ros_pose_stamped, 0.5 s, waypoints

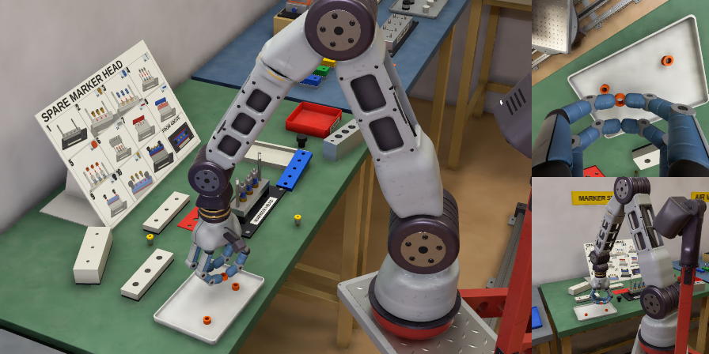R 613 -213 41, -1 1 -100, 97 24 0, 10, tips 18 -13 130, 18 13 130, -18 8 128, -18 -7 128. Base. Camera 1003 909 1078, -33 -76 -56, -91 41 0
pose: {position: {x: 0.6131, y: -0.2133, z: 0.0409}, orientation: {x: -0.616, y: -0.788, z: -0.003, w: 0.006}}
gripper: {position: 0.0099}
thumb: {thumb_x: 0.0184, thumb_y: -0.0131, thumb_z: 0.1299}
index: {index_x: 0.0184, index_y: 0.0128, index_z: 0.1302}
middle: {middle_x: -0.0184, middle_y: 0.0079, middle_z: 0.1280}
ring: {ring_x: -0.0184, ring_y: -0.0070, ring_z: 0.1281}
base: {forward: 0.0000, left: 0.0000, turn_left: 0.000}

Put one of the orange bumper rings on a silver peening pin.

pose: {position: {x: 0.5265, y: -0.3552, z: 0.1183}, orientation: {x: -0.682, y: -0.731, z: 0.000, w: 0.005}}
gripper: {position: 0.0000}
thumb: {thumb_x: 0.0184, thumb_y: -0.0101, thumb_z: 0.1286}
index: {index_x: 0.0184, index_y: 0.0083, index_z: 0.1284}
middle: {middle_x: -0.0184, middle_y: 0.0073, middle_z: 0.1277}
ring: {ring_x: -0.0184, ring_y: -0.0064, ring_z: 0.1279}
base: {forward: -0.0001, left: 0.0001, turn_left: 0.000}
